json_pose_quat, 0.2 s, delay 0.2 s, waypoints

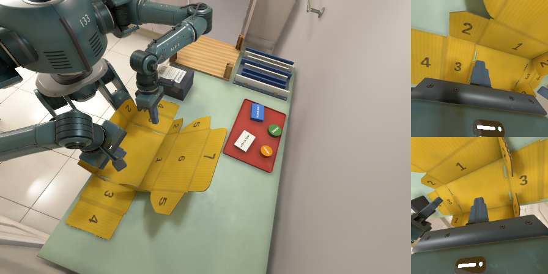R 486 -105 980, -4 29 -96, 26 -92 -29, 0. L 433 61 935, 26 -13 -96, 46 -85 24, 0. Base. Camera 804 -179 1554, -28 44 -85, 72 68 12
{"right": {"position": [0.486, -0.105, 0.980], "rotation": [0.147, -0.980, -0.134, 0.003], "gripper": 0.000}, "left": {"position": [0.433, 0.061, 0.935], "rotation": [0.097, 0.956, 0.251, 0.113], "gripper": 0.000}, "base": [0.000, 0.000, 0.000]}

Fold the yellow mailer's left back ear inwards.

{"right": {"position": [0.472, -0.091, 0.880], "rotation": [0.128, -0.970, -0.207, -0.019]}, "left": {"position": [0.456, 0.152, 0.935], "rotation": [0.093, 0.956, 0.253, 0.113]}}
